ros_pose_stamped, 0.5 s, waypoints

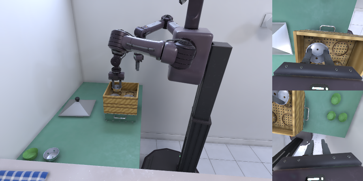R 415 -227 287, 1 0 -100, 50 -87 0, 25. L 506 -19 191, 0 1 -100, -97 -26 0, 39. Base. Camera 65 900 715, 26 -84 -47, -95 -32 3
right_pose: {position: {x: 0.4147, y: -0.2265, z: 0.2865}, orientation: {x: -0.967, y: -0.257, z: -0.003, w: 0.001}}
right_gripper: {position: 0.0253}
left_pose: {position: {x: 0.5059, y: -0.0192, z: 0.1914}, orientation: {x: -0.794, y: 0.608, z: 0.004, w: 0.002}}
left_gripper: {position: 0.0386}
base: {forward: 0.0000, left: 0.0000, turn_left: 0.000}

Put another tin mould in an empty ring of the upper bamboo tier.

right_pose: {position: {x: 0.4141, y: -0.2246, z: 0.2865}, orientation: {x: -0.966, y: -0.257, z: -0.005, w: 0.000}}
left_pose: {position: {x: 0.5059, y: -0.0192, z: 0.1894}, orientation: {x: -0.793, y: 0.609, z: 0.002, w: 0.002}}
left_gripper: {position: 0.0407}
base: {forward: 0.0001, left: 0.0000, turn_left: 0.000}
